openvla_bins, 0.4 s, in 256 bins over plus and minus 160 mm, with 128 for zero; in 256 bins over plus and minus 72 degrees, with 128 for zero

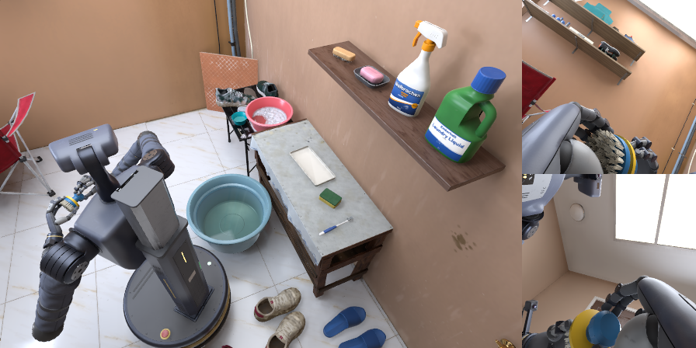R -828 98 1411, -48 65 -59, 15 -60 -79, 42, tips 15 18 124, 24 75 126, 6 74 125, -10 40 66, -22 39 59. L -852 133 1370, 49 -69 54, 77 63 11, 55, tips 15 -12 124, 21 -80 125, 4 -83 125, -12 -79 122, -27 -78 110. Base. Camera 1847, -1 -65 -76

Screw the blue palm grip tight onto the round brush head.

128 128 128 128 128 128 55 131 160 115 126 111 123 128 111 122 128 128 124 129 128 126 128 128 128 128 128 128 106 128 126 128 128 128 128 128 128 128 128 128 128 128 128 128 128 128 128
